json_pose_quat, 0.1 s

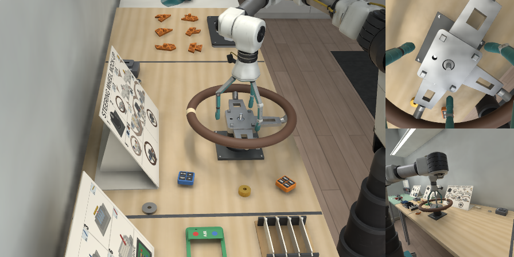R 399 -241 120, 0 0 -100, -100 2 0, 138, tips 0 -76 199, 65 38 200, -65 38 199. Base. Camera 675 1003 957, -8 -81 -58, -100 8 2
{"arm": {"position": [0.399, -0.241, 0.120], "rotation": [0.001, 0.698, -0.716, -0.001], "gripper": 0.138, "thumb": [0.000, -0.076, 0.199], "index": [0.065, 0.038, 0.200], "middle": [-0.065, 0.038, 0.199]}, "base": [0.000, 0.000, 0.000]}

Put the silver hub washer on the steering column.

{"arm": {"position": [0.399, -0.241, 0.161], "middle": [-0.065, 0.037, 0.199]}}
